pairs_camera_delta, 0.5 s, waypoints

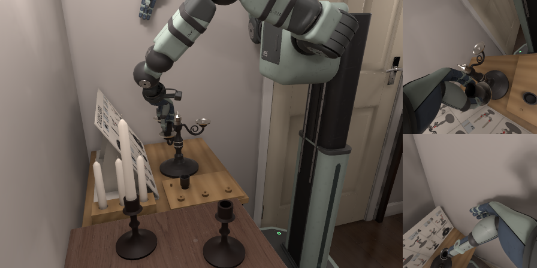R -197 -427 984, -25 97 -2, -36 -7 93, 81, tips 13 -10 103, 18 89 104, 3 90 105, -11 90 102. L -108 -27 893, 1 93 37, -21 37 -91, 29, tips 13 -19 105, 20 -61 106, 5 -60 105, -8 -34 50. Base. Camera 515, -1 -93 -38

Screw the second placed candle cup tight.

R: position x=+1 y=+0 z=-2 rotation rx=+0.1 ry=+0.0 rz=+0.0 | L: position x=+2 y=+1 z=-1 rotation rx=-0.1 ry=-58.5 rz=-24.2 grip=+6 thumb thumb_x=+1 thumb_y=+2 thumb_z=+0 index index_x=+0 index_y=-3 index_z=+0 middle middle_x=+0 middle_y=-5 middle_z=+0 ring ring_x=+0 ring_y=+0 ring_z=+0 | base forward=+0 left=+0 turn_left=+0.0
